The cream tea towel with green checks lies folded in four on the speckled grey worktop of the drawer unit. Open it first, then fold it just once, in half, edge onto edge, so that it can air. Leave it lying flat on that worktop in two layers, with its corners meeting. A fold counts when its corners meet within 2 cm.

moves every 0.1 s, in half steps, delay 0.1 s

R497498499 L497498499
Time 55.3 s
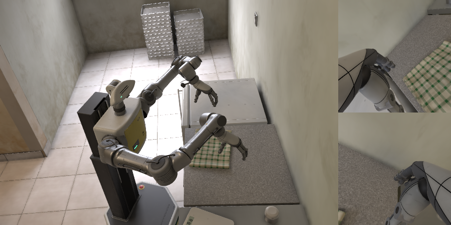C538 R550787519500600500593500464103t509490633i525612635m507613635r489613631e465747464 L526781620500600500407500535104t509510633i525388635m507387635r489387631e493762709

R498500505t501503501i500497501m500496500r500496500 L502502504t501496501i500504501m500504500r500504500
R499504516t501507501i500493501m500493500r500493500 L507508510t501493501i500507501m500507500r500507500
R498506519t502510500i500490500m500490500r500490500 L508508512t501491500i500509500m500510500r500510500
Rt502510500i500490499m500490500r500490500 Lt502490500i500509500m500510500r500510500
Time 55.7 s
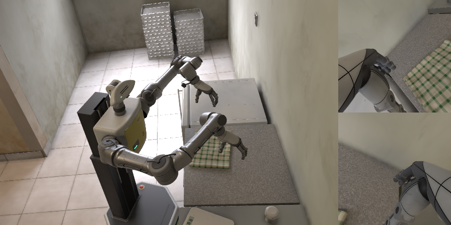C538 R550788521500600500593500464094t510496634i525606636m506607635r489607631e466747465 L527782621500600500407500535094t510504634i525394636m506393635r489393631e491762710

R497498499t501509500i500492499m500490500r500490500 Lt502490500i500510500m500510500r500510500
Rt501509500i500491500m500490500r500490500 Lt502490500i500510500m500510500r500510500
Rt502510500i500490500m500489500r500490500 Lt502490500i500510500m500511500r500510500
Rt502510500i500490500m500489500r500490500 Lt502490500i500509500m500511500r500511500
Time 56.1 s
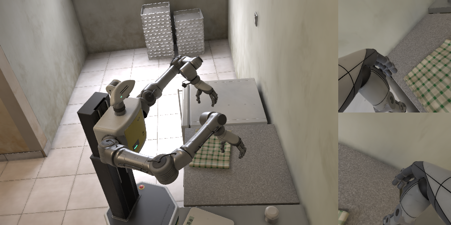C538 R550788521500600500593500464069t512508634i525593635m506593635r489594631e467747466 L527783621500600500407500536068t512491634i525407636m506407635r489406631e491762711

Rt502510500i500490500m500489500r500489500 Lt502490500i500510500m500511500r500511500
R496496500t502510500i500490500m500490500r500489500 L496498500t502491500i500510500m500510500r500511500
R495496498t502509500i500489500m500490500r500489500 Lt501491500i500506499m500505500r500505500
Rt501509500i500495500m500495500r500495500 Lt501497500i500506499m500505500r500505500
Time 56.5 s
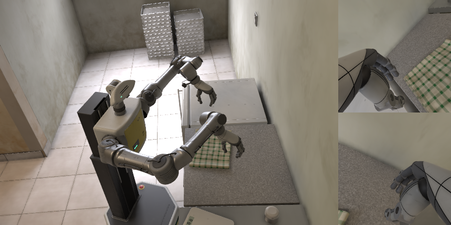C538 R550788522500600500593500464042t514521634i525580635m506579635r489579631e467747466 L527783621500600500407500535043t514479634i525420636m506420635r489420631e490762711

Rt500502500i500495500m500495500r500496500 Lt500498500i500505500m500504500r500504500
Rt500503500 Lt500501500i500499500m500501500
Rt500503499m500499499r500498500 Lt501491498i500503499m500502499
Rt500501500i500499500m500499500 Lt500498500i500501500m500501500
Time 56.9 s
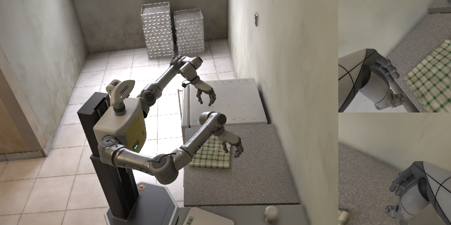C538 R550788521500600500593500464030t515526634i525573635m506573635r489574631e466747466 L527783621500600500407500535036t514476634i525423635m506424635r489425631e490762711

Rt500502500i500499500m500499500 L494500496497498503500t500495500i500503500m500502500
Rt501511498i499494499m500496500 L487504491492496510500t501487497i499508499m500505499e502504499
Rt500501500i501500500m501500500 L482508484484494518500t500499500i500501500m500501500e498504501
Ri500502500m500501500 L477510480477492526500t499506501i500497500m500499500e494508505
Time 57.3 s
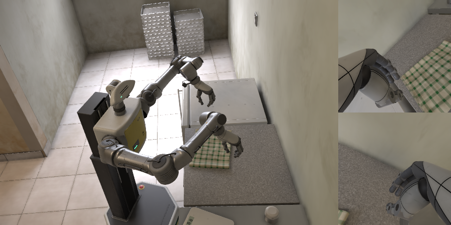C538 R550788521500600500593500464020t516534633i524570635m506571635r489573631e466747466 L526784620495600496406496534020t516465632i524430634m506428634r489425631e490762711

L473510475472488535500i501495501m500497501e493508508
L469506472467482542500e489508510
L470500468462476551500e489510510
L474490463456470558500e487510510
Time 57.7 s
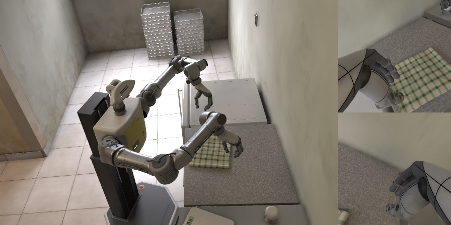C538 R550788521500600500593500464027t515529634i524573635m506572635r489573631e466747466 L519785614470591472406477526032t515473634i525425635m506425635r489425631e488763713

L485478463452462567500e485510511
L500468467449452575500e482510513
L522456472446444583500e480508514
L552450483445434590500e478506515
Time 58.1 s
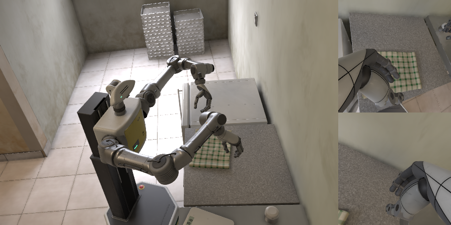C538 R550788521500600500593500464027t515529634i524573635m506572635r489573631e466747466 L517779605447552432422439514032t515473634i525425635m506425635r489425631e484764715

L583450499444426597500e477502513
L617456523443418601500e477504513
L648474553444410608500e477504513
L674498589442404613500e475502514
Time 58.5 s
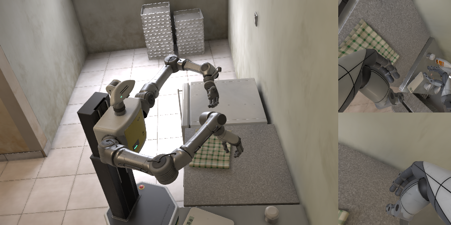C538 R550788521500600500593500464027t515529634i524573635m506572635r489573631e466747466 L539766605482488402473405517032t515474634i525425635m506425635r489425631e479764718

L688530629440398614500e476496511
L678554651440398607500e480498509
L640546625437410591500e490512507
L587518554433430569500e507534501
